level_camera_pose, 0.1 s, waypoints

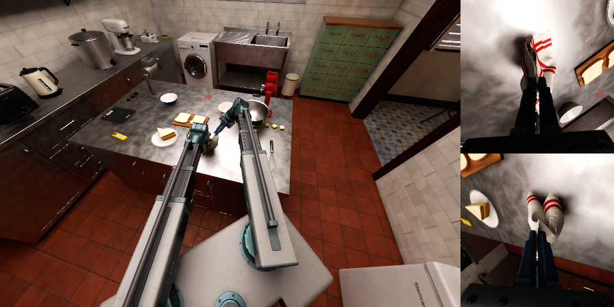R -84 651 684, -58 82 2, 69 50 -53, 2. L -143 662 613, -4 86 50, -71 -38 59, 4. Camera 800, 0 78 63, 100 0 0
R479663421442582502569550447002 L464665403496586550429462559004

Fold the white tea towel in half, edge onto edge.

R479664421442582503569550448004 L464666403495586550429462559004
